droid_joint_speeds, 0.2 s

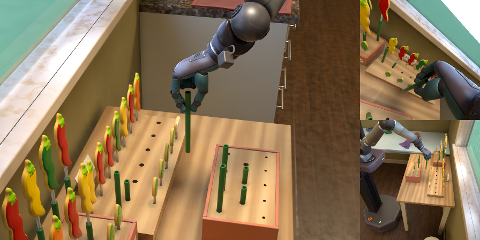R joints -1 48 45 100 86 -43 -83, 548 280 265, 1 0 -100, 100 9 1, 3, tips 15 37 124, 24 58 125, 7 53 125, -10 41 62, -22 39 56. Torso joints 821. Base. Camera 250 1181 863, 28 -78 -56, -94 -34 2

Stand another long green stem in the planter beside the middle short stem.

[0.08, -0.17, 0.01, 0.56, -0.45, 0.15, 0.53, 1.00, 0.000, 0.000, 0.000, 0.000, 0.000, 0.000, 0.000, 0.000, 0.000, 0.000, 0.000, 0.000, 0.000, 0.000, 0.000, 0.000, 0.000, 0.000, 0.00]
